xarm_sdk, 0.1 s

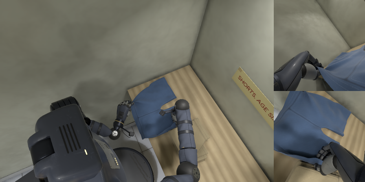R 510 11 830, -19 -50 -85, 32 78 -53, 19, tips 15 30 124, 21 64 125, 4 63 125, -13 63 122, -28 66 109. L 363 274 830, 73 39 -55, -41 -39 -82, 0, tips 15 -39 125, 21 -52 126, 2 -47 125, -12 -47 122, -27 -49 110. Base. Camera 204 -183 1916, 19 42 -89, 82 -56 -9
right.set_servo_cartesian([509.6, 11.5, 829.6, -147.8, 0.6, 158.2])
right.set_gripper_position(170)
right.move_thumb(15.4, 29.6, 124.0)
right.move_index(20.9, 64.5, 125.1)
right.move_middle(3.9, 63.2, 125.3)
right.move_ring(-12.8, 63.0, 122.0)
right.move_little(-27.6, 65.8, 109.2)
left.set_servo_cartesian([362.7, 274.4, 830.2, -123.9, -7.3, -56.9])
left.set_gripper_position(0)
left.move_thumb(15.3, -39.0, 124.9)
left.move_index(21.2, -51.8, 126.1)
left.move_middle(2.3, -46.8, 125.1)
left.move_ring(-12.5, -46.8, 121.8)
left.move_little(-27.1, -48.9, 109.5)
base.move(0.0, 0.0, 0.0)

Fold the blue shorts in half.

right.set_servo_cartesian([509.7, 11.9, 829.7, -147.9, 0.5, 158.2])
right.set_gripper_position(113)
right.move_thumb(15.3, 31.8, 124.0)
right.move_index(20.9, 60.5, 125.1)
right.move_middle(3.9, 58.2, 125.3)
right.move_ring(-12.8, 57.0, 122.0)
right.move_little(-27.6, 60.8, 109.2)
left.set_servo_cartesian([362.7, 274.5, 830.2, -123.9, -7.3, -56.9])
left.move_thumb(20.0, -75.8, 105.5)
left.move_index(18.8, -28.6, 115.0)
left.move_middle(5.4, -37.5, 119.7)
left.move_ring(-12.5, -47.6, 121.9)
left.move_little(-27.1, -49.3, 109.5)
